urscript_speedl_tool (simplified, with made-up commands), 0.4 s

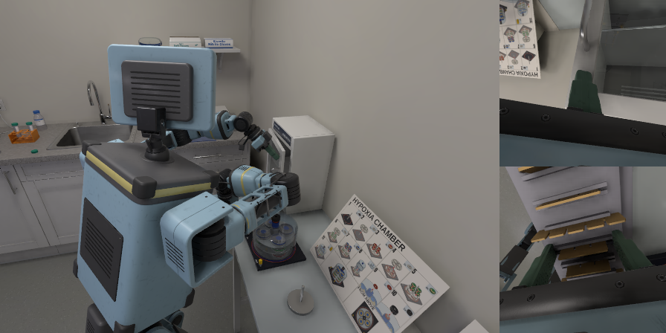R -93 799 955, -1 100 0, 97 1 25, 80. L 127 533 1053, 70 70 -16, 22 1 98, 0. Base. Camera 850, 1 49 87, 100 -2 0

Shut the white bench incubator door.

right: speedl(in_tool([0.000, 0.000, 0.000, 0.00, 0.00, 0.00]), a=5)
right: rq_move(94)
left: speedl(in_tool([-0.009, 0.005, 0.009, 0.00, 0.00, 0.00]), a=5)
left: rq_move(255)
set_base([0.000, 0.000, 0.000])
